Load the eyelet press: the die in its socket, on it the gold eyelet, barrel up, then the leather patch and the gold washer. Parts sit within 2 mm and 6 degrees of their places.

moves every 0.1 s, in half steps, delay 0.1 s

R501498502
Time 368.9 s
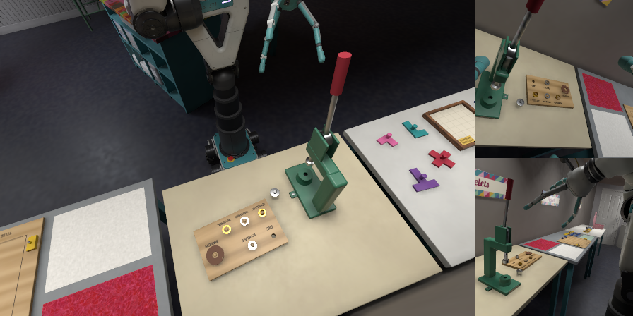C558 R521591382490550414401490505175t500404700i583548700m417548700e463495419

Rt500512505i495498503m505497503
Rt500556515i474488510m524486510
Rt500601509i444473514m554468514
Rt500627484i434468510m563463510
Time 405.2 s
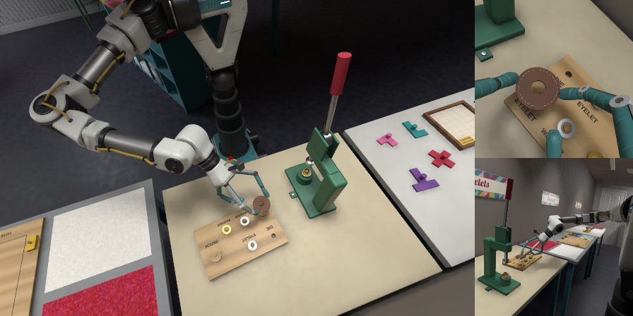C558 R499673309556573461434511426044t500443699i511507700m486508646e373602354

R614486602497476497500
R614486602498476496500
R613488600498478496500
R614494591497480497500
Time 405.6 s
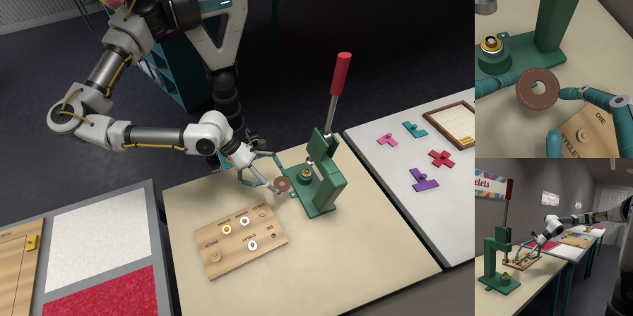C558 R520671327563571468445511417044t500443699i511507700m486508646e385605348

R611500577497482497500e592524477
R596510549497486497500e581520481
R575518523
R546516507
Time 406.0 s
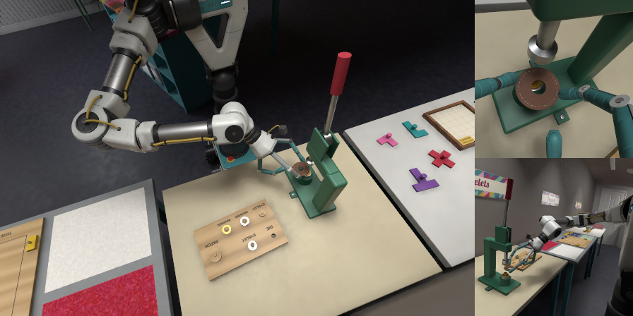C558 R536671338567570473453511412044t500443699i511507700m486508646e399609344

hold
hold
hold
hold
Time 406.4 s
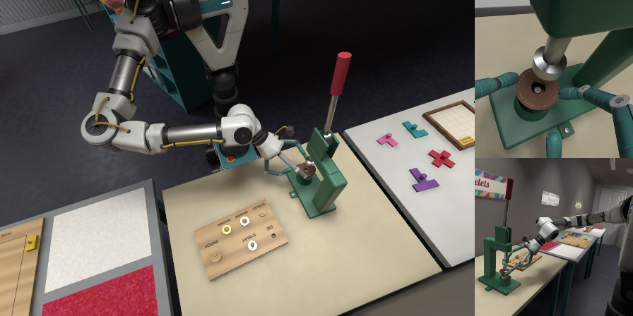C558 R540673338567569474454511412044t500443699i511507700m486508646e405611344

hold
hold
R501500502
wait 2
R501502502499500498500t500501500i498499499
R502504504497498497500
R501506502
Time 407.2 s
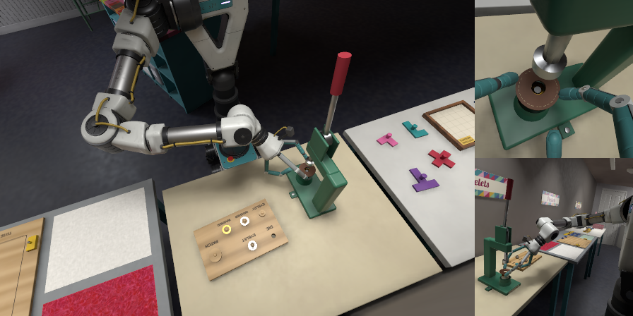C558 R540673338568569474454511412044t500443699i511507700m486508646e405611344

R501506502i500498500
R501506502i501498500
R503508503
R503508503502500504500
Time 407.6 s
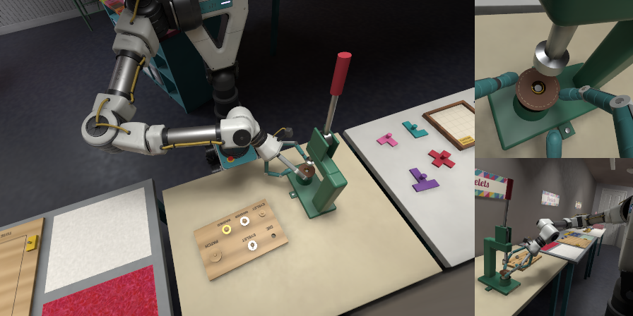C558 R540675338568568473455510411044t500443699i511507700m486508646e404612344

R503506503503500507500
R503504501505500511500
R503502501505500511500
hold
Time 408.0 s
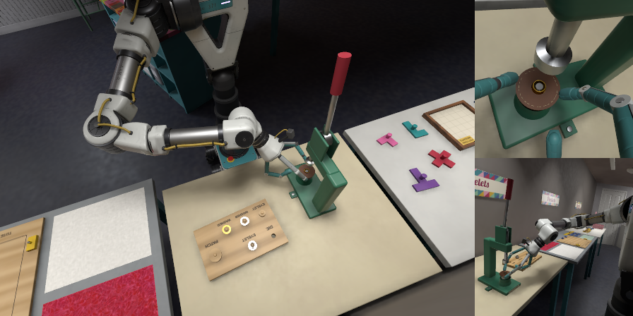C558 R540676338566571474455510411044t500443699i512507700m486508646e405612344

R502500504502500506500
hold
hold
hold
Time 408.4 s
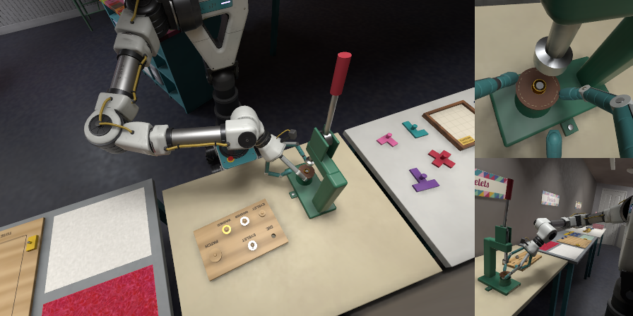C558 R540677338564573476454510412044t500443699i512507700m486508646e407610343

hold
Rt500497500i501501500
hold
Rt500497500
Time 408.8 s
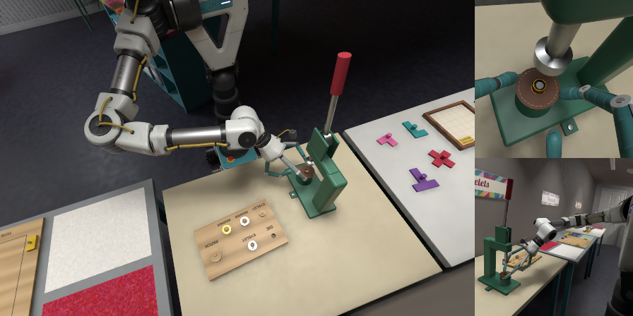C558 R540677338564573476454510412046t500442699i512508700m486508646e407610343

Rt500497500i501500500
Rt500497500
Ri501500500
hold
hold
Ri501500500
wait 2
R488484507i503502499
R472468512
